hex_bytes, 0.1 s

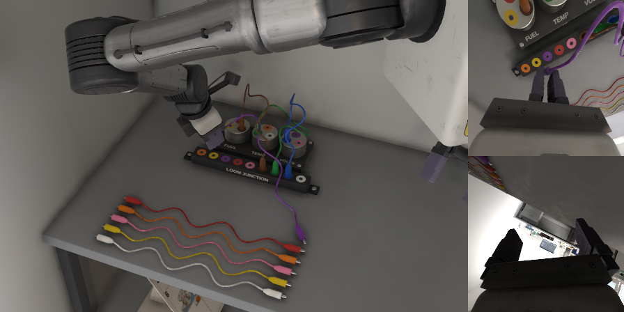R 398 844 863, -48 71 -52, 85 52 -6, 94. L -49 893 1060, 29 94 17, 51 0 -86, 10. Base. Camera 1827, 0 66 75, 100 0 0

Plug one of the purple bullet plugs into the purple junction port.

80080080080080080000080A7FD87B8008137FBFFF800800800
